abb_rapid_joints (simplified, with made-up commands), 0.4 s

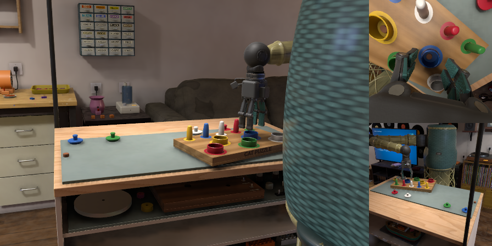R joints 96 65 80 131 89 84 -124, 553 -256 92, 0 0 -100, 17 -99 0, 66. Torso joints 603. Camera -240 675 380, 76 -61 -24, -62 -79 2
MoveAbsJ [96.0,64.9,79.5,130.7,88.8,84.3,-124.3], v10, fine, tool0;
g_MoveTo 66.0;
Set_torso [603.1];

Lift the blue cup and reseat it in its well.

MoveAbsJ [95.5,64.7,79.1,130.5,88.1,83.8,-124.3], v20, fine, tool0;
